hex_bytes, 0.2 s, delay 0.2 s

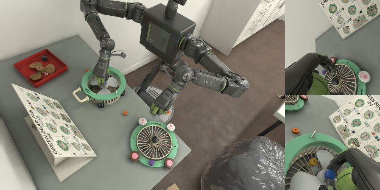R -129 865 740, 0 100 2, -27 2 -96, 19, tips 16 30 124, 24 63 125, 6 64 125, -10 41 57, -22 41 52. L 169 765 501, 0 100 0, 69 0 73, 57, tips 15 -11 124, 24 -82 125, 6 -83 125, -10 -40 66, -21 -40 59. Base. Camera 962, 9 79 60, 99 -12 0

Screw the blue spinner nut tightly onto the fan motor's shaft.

8058047FE7EE803D73F4C7EE7F37FF8008008008008008007F480A7FB7F88167EA800800800800800800687800800800800800800800800800800800800800800800800800800
